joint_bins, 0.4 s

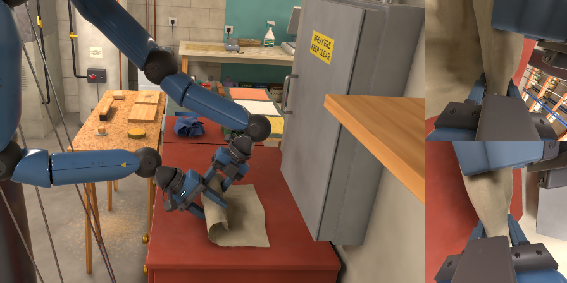R joints -19 -15 103 -24 -39 -60, 501 -134 964, 80 0 -60, 60 1 80, 48. L joints -25 46 28 13 -102 -65, 493 -26 965, -51 0 -86, -86 -1 51, 43. Torso joints 844. Base. Camera 417 -979 1530, 7 91 -40, 100 -5 6

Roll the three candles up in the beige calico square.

128 128 129 128 127 128 108 128 128 128 128 128 128 97 128 128 128 128
